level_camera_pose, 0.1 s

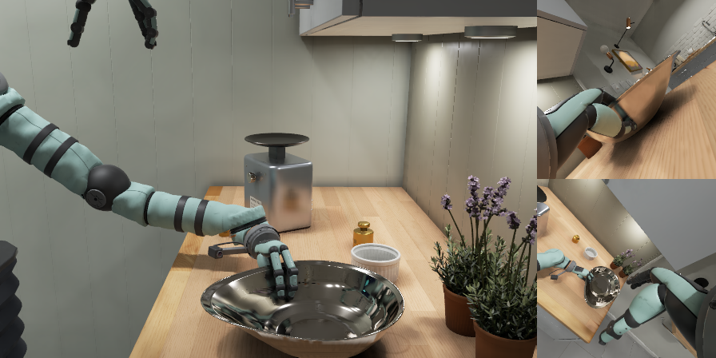R -202 -8 703, 0 100 0, 100 0 -1, 81, tips 13 -10 103, 18 89 104, 3 90 105. L 23 382 769, 22 69 -69, -34 72 61, 0, tips 13 -35 104, 19 -45 105, 2 -45 105. Camera 413, 0 24 97, 100 0 0
R450498426500600500600500499081t500500500i500500500m500500500 L506596442522569431466572561000t500500500i500500500m500500500

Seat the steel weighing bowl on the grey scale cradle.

L506595442522569431466572561000t504475486i497517491m502510494
